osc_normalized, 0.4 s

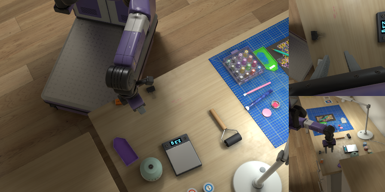R 538 447 78, -12 13 -99, 71 70 1, 44. Camera 1054 696 1330, -40 -17 -90, -28 96 -6

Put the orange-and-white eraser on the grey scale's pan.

[-0.126, -0.332, -0.057, 0.144, 0.106, -0.394, 0.20]
